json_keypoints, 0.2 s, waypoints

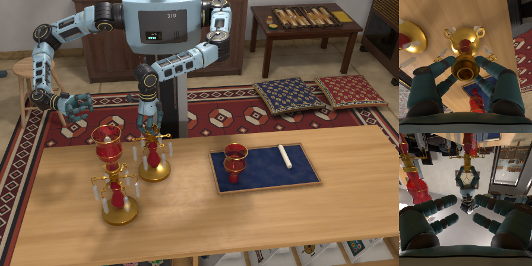R 409 -290 257, 40 92 -1, -92 40 0, 24, tips 19 -20 109, 19 20 109, -19 20 109, -19 -20 109. L 496 -68 223, 0 0 -100, -89 46 0, 32, tips 19 23 130, 19 -25 130, -19 -22 130, -19 21 130. Base. Camera 1660 -7 1118, -78 8 -62, 10 100 1
{"right": {"points": [361.1, -399.8, 258.0, 429.0, -298.5, 256.9, 389.0, -281.1, 257.0], "thumb": [18.6, -19.8, 109.2], "index": [18.6, 20.0, 109.3], "middle": [-18.6, 19.7, 108.9], "ring": [-18.6, -19.9, 109.0]}, "left": {"points": [496.0, -68.9, 343.0, 473.1, -56.6, 223.0, 519.0, -80.3, 222.9], "thumb": [19.4, 23.3, 129.6], "index": [18.6, -24.6, 130.5], "middle": [-18.6, -21.5, 130.2], "ring": [-18.6, 21.4, 130.2]}, "base": [0.0, 0.0, 0.000]}

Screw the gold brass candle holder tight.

{"right": {"points": [360.9, -400.0, 258.0, 428.6, -298.6, 256.9, 389.0, -281.4, 257.0], "thumb": [18.6, -19.5, 109.1], "index": [18.6, 20.0, 109.2], "middle": [-18.6, 19.7, 108.8], "ring": [-18.6, -19.4, 108.9]}, "left": {"points": [497.4, -70.3, 344.5, 485.3, -54.9, 224.6, 507.6, -84.0, 224.3], "thumb": [18.2, 0.7, 119.9], "index": [18.6, 13.1, 110.6], "middle": [-18.6, 13.8, 111.3], "ring": [-18.6, -14.1, 111.2]}, "base": [-0.1, 0.0, 0.000]}
